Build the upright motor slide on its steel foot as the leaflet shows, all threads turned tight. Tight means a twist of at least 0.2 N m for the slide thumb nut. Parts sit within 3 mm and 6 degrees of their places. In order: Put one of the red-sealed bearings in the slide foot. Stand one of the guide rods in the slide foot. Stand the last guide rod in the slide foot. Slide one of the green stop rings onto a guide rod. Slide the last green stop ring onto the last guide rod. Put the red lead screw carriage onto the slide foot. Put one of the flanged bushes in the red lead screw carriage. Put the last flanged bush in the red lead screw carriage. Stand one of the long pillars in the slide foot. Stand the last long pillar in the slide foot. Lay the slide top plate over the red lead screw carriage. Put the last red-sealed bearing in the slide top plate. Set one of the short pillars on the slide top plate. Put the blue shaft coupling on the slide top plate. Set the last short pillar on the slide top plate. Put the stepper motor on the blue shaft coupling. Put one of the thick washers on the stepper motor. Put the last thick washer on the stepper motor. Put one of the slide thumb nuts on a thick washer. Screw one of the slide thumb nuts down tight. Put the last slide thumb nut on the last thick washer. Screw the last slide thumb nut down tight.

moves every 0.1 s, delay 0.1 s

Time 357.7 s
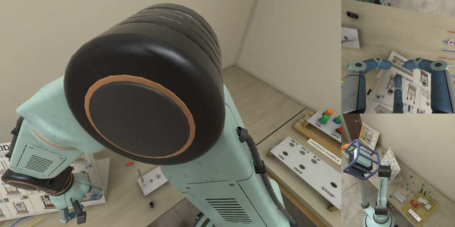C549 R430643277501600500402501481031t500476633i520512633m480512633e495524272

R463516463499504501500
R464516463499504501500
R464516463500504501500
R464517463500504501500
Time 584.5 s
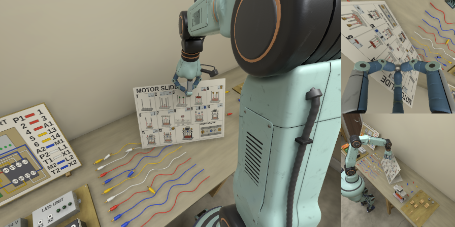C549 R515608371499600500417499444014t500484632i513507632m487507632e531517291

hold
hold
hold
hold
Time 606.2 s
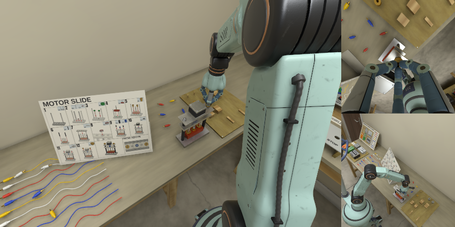C548 R540624376499600500560501420006t500489646i510506646m490506646e537520300

R500511501499531500500
R500511501499512500500t500498500i501500500m499500500
Rt500497499m498500500
Rt500496499i502501499m497500500
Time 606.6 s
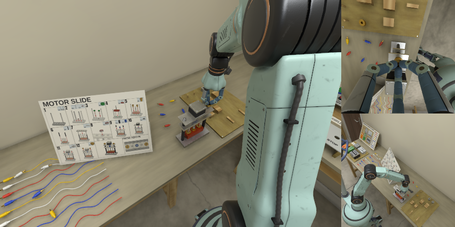C548 R540624376500600501517501401006t500489647i510506647m491506647e537520300

R500509501i503501500
R500503501t500498501i503501502m497501503
R500496501500496500500t500501501i502502504
R500495501500477500500t500503501i500500502m499500502
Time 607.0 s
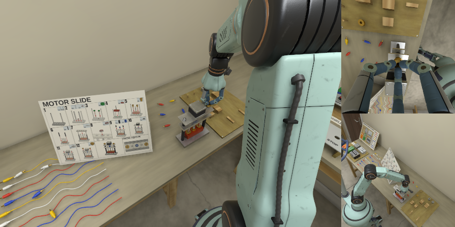C549 R540625376500600500517500401009t500486646i510506645m490506645e537520300

R500498500500457500500i498499500
R500500499500447500500
R501500500499445501500m501500499
R501500500499444501500
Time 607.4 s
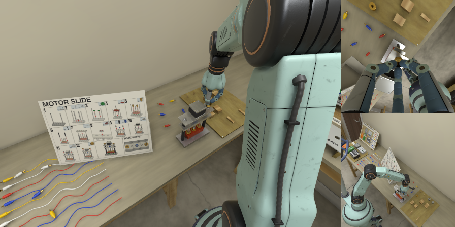C549 R540623376500600500565500424008t500488647i511506647m489506647e537520299

R500500500500445500500
R499500500500445500500
R500500500500445501500
R501501500500445501500
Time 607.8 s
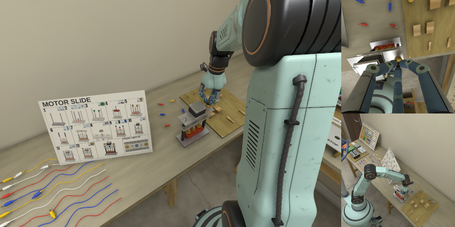C549 R540623376500600500600500498008t500489647i510506647m490506647e537520299

R500501500500445500500
R500500500499444500500
R500500500499444500500
R500501500500445501500
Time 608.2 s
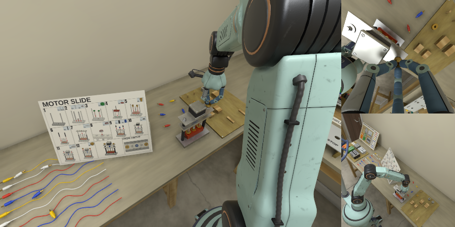C549 R540623376500600500569500573008t500489647i510506647m490506647e537520299

R500500500500446501500
R500500500500445500500
R500500500500444500500
R500500500499445500500
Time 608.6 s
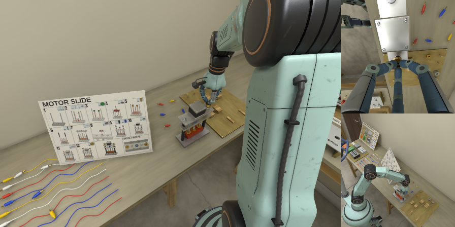C549 R540623376500600500492500600008t500489647i510506647m490506647e537520299

R500500500499445500500
R500501500500445501500
R500500500500444501500
R500500500500445500500
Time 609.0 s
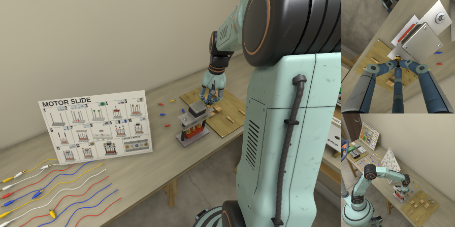C549 R540623376500600500421500561008t500489647i510506647m490506647e537520299

R500500500500445500500
R500500500500445500500
R500500500500445500500
R500500499500445500500
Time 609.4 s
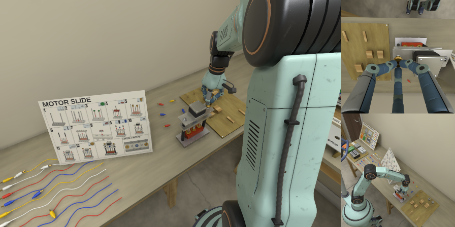C549 R540623376500600500402500482008t500489647i510506647m490506647e537520299

R500500499499445500500
R500500500499445500500
R500502501500449501500
R500508500500468501500
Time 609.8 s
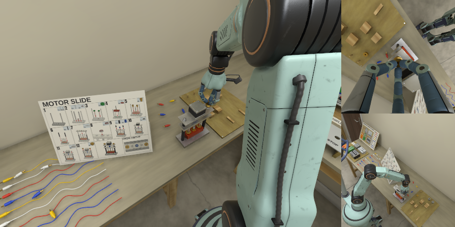C549 R540623375500600500446500416008t500489647i510506647m490506647e537520299

R500513500500492500500
R500511500500521500500
R500511501500544500500m501501501
R500511501500554499500t500500499i500501501m501502502
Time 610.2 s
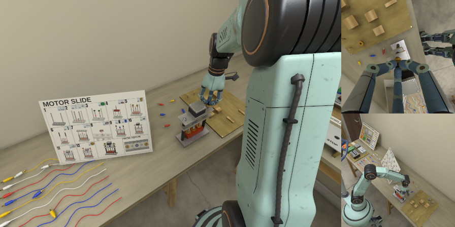C548 R540625376500600500460500408007t500488647i510505646m489505646e537520301

R500511501500556499500m502503503
R500511501500556500500m503503503
R501511500500557500500t500501499
R501511499499557500500t500502499m499505503
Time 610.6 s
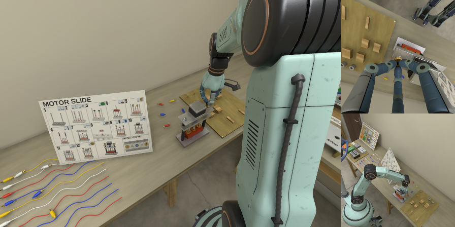C548 R540624376500600501406500466007t500488646i512504646m492505646e537520300

R500511499499557500500
R500511499499557499500t500500501m497502501
R500511499499556499500m493503501
R500510499499556500500t500498502m489504501
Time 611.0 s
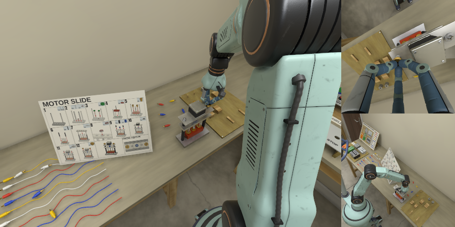C548 R540625376500600501412499548004t500489646i510504646m493505646e537520300

R500510500499557500500t500496503i501501501m488504502
R500510501499556500500t500494504m488504503
R500510500500557500500t500492505m494502504
R499510500500557500500
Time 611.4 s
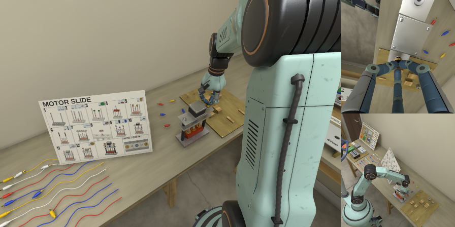C548 R540625376500600500475500597010t500491646i509505645m483508647e537520300

R499510501500557500500
R499510501500556499500t500495501m510497497
R499510501500557499500t500493501
R500510501500557500500t500491502
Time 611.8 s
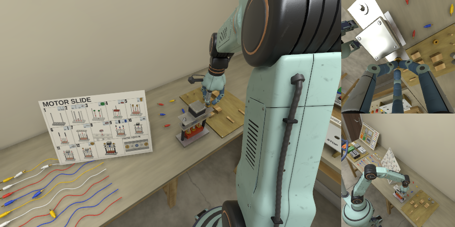C548 R540625376500600500555500583010t500491646i509505646m482508649e537520300

R500509500500557500500t500489503m505498498
R499509500500557499500t500489505m508497498
R498509500500557499500t500489506m510496497
R498509500500556500500
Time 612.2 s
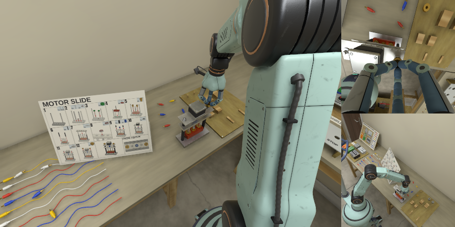C548 R541625376500600500599500515007t500489644i509503645m487506647e537520300

R498509501500556500500t500499503m503499498
R498509502500557499500t500499503m503497497
R499509502499557499500t500498504m504496496
R500509501499557500500t500495505m505493496
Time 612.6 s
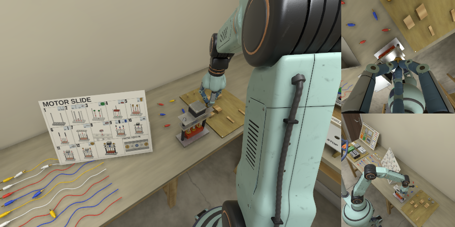C548 R540625376500600501577501437007t500491645i509505645m489508647e537520300

R501510500500553500500t500492505m506490495
R501510499499533499500t500487505m508488494
R500510499499513499500t500494500m502496499
Rt500492499m504496498
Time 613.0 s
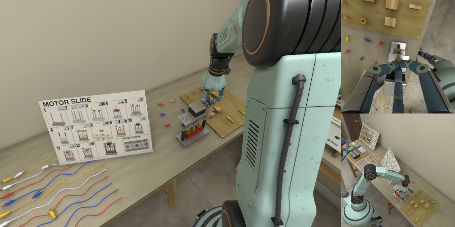C548 R540625376500600501520501402007t500492647i510505646m488507647e537520300

Rt500491499m505496498
R500509502t500493500m503498499
R500503502t500501501
R500497502500498499500t500505501
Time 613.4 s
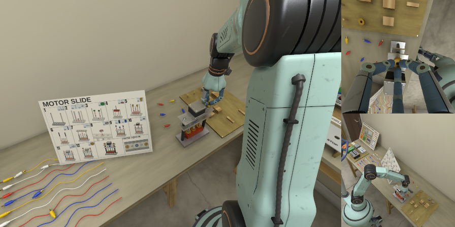C548 R540625376499600500518500402012t500482646i511505646m489506647e537520300

R500496501500478499500
R500497500500457500500t500504500
R500499500500447500500t500502500
R500500500500445500500
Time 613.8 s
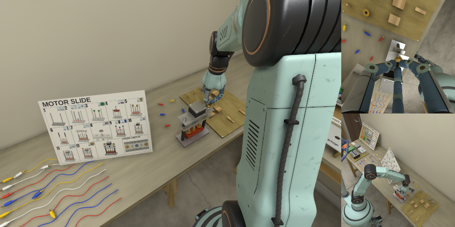C549 R540623375500600500549500413007t500487647i511505647m491504646e537520299

R500501500500445501500
R501501500500445501500
R501500500500445500500
R500500500500445500500
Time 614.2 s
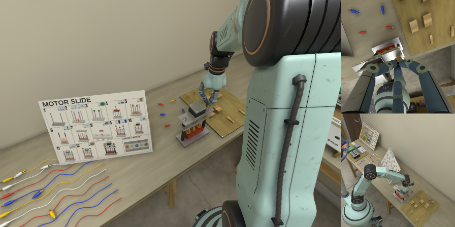C549 R540624376500600500597500477006t500488647i511505647m491504646e537520299

R499500500500445501500
R500501500499445501500
R501501500499445500500
R500500500500445500500
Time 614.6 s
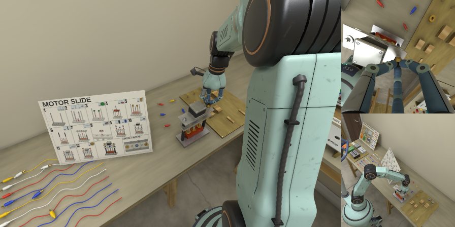C549 R540623376500600500582500557006t500488647i511505647m491504646e537520299

R500500500500444501500
R500500500500445501500
R500500500500445500500
R500500500500445500500
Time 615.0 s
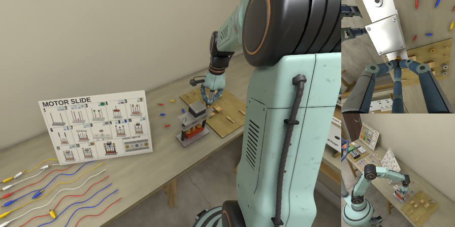C549 R540624376500600500513500599006t500488647i511505647m491504646e537520299

R500500500499445500500
R500501500499445500500
R500501500500445501500
R500500500500445501500
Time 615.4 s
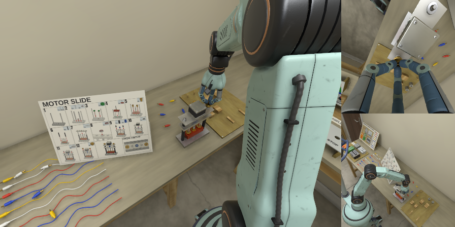C549 R540624376500600500436500576006t500488647i511505647m491504646e537520299

R500500500500445500500
R500500500500445500500
R500500500500445500500
R500500500500444500500
